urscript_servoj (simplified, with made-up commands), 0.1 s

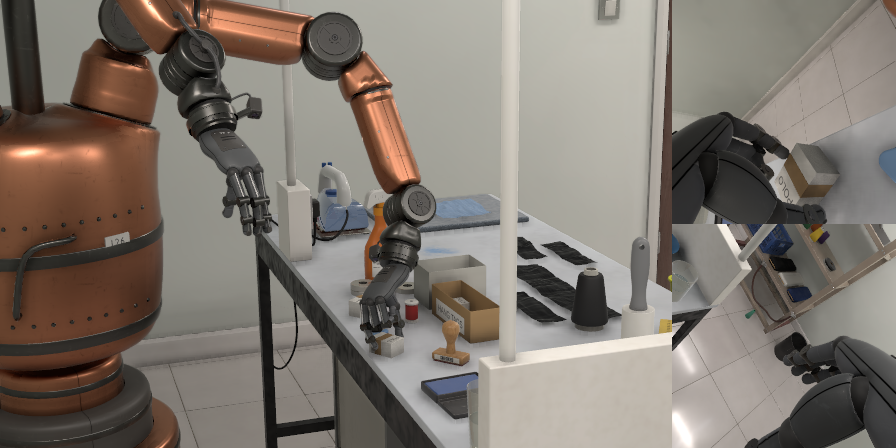R joints -46 63 -22 92 -70 18 98, 539 100 302, 0 0 -100, 100 0 0, 81, tips 13 -10 103, 18 89 104, 3 90 105, -11 90 102. L joints 64 76 15 72 18 35 -158, 389 413 23, 24 6 -97, -28 96 -1, 32, tips 12 -9 104, 12 -70 105, 5 -37 62, -8 -34 55. Torso joints 197. Camera 1776 -522 656, -82 50 -26, 53 85 -3
right: servoj([-0.7974, 1.0932, -0.3793, 1.6131, -1.2243, 0.3170, 1.7135])
right: rq_move(0)
right: set_thumb([0.013, -0.010, 0.103])
right: set_index([0.018, 0.089, 0.104])
right: set_middle([0.003, 0.090, 0.105])
right: set_ring([-0.011, 0.090, 0.102])
left: servoj([1.1182, 1.3265, 0.2701, 1.2558, 0.3224, 0.6143, -2.7546])
left: rq_move(154)
left: set_thumb([0.012, -0.009, 0.104])
left: set_index([0.012, -0.070, 0.105])
left: set_middle([0.005, -0.037, 0.062])
left: set_ring([-0.008, -0.034, 0.055])
set_torso([0.197])

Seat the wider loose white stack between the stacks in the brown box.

left: servoj([1.1185, 1.3271, 0.2707, 1.2550, 0.3226, 0.6129, -2.7552])
left: rq_move(160)
left: set_thumb([0.012, -0.012, 0.104])
left: set_index([0.012, -0.067, 0.105])
